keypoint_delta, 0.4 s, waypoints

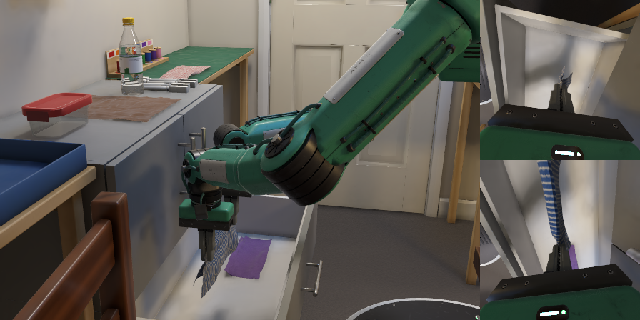R -23 586 1267, 0 100 0, -97 0 23, 3. L -74 584 1078, 1 100 0, -98 1 22, 3. Base. Camera 1127, 0 32 95, 100 0 0

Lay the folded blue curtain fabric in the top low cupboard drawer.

R501538500504500499495500501 L500538500495501500504501498 B500500500
